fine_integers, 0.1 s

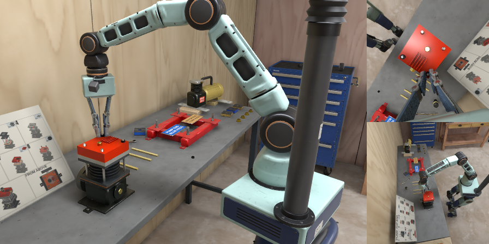R 552 209 220, 0 0 -100, 45 89 0, 12. Base. Camera -294 757 605, 62 -70 -34, -74 -67 2
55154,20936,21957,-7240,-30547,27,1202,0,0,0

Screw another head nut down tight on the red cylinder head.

55152,20939,21963,-7582,-30465,25,9,-15,-9,0
